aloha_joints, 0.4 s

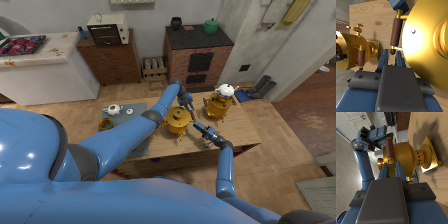R joints 8 0 77 95 -70 -13, 526 -65 164, 48 88 0, 0 0 -100, 22. L joints -10 44 44 36 -91 -154, 635 -16 169, -15 -56 -81, -32 81 -50, 23. Torso joints 767. Base. Head 14 56. Camera 100 18 881, 55 14 -83, 25 -97 0
[-0.178, 0.775, 0.765, 0.620, -1.590, -2.687, 0.24, 0.134, 0.007, 1.349, 1.653, -1.217, -0.231, 0.24, 0.767, 0.000, 0.000, 0.000, 0.251, 0.971]

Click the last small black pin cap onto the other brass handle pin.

[-0.165, 0.704, 0.959, 0.587, -1.593, -2.643, 0.24, 0.147, -0.090, 1.436, 1.723, -1.112, -0.282, 0.24, 0.767, 0.000, 0.000, 0.000, 0.250, 0.971]
